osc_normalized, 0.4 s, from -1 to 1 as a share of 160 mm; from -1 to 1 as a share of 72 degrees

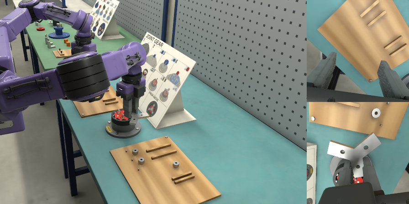R 470 -186 967, 0 -1 -100, -92 -40 0, 21. L 403 173 992, 0 0 -100, 66 -76 0, 76. Base. Camera 134 -986 1490, 41 77 -48, 90 -44 6

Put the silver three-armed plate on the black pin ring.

[-0.037, 0.391, -0.060, 0.001, 0.004, 0.064, 0.76, 0.000, 0.000, 0.000, 0.000, 0.000, 0.000, -0.62, 0.000, 0.000, 0.000]
